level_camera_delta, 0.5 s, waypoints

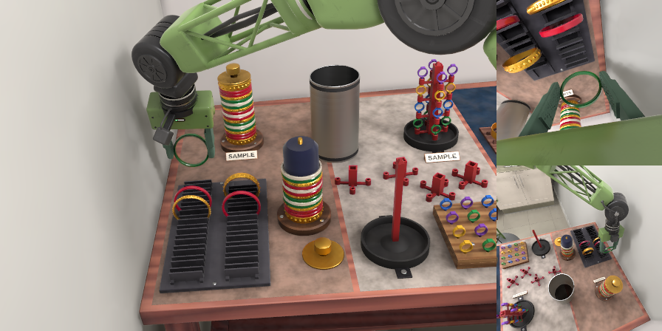R -166 560 874, -2 97 26, -100 -4 5, 68. Base. Camera 1515, -6 57 82, 100 10 0

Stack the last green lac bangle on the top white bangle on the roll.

R518432490463518519496 B500500500
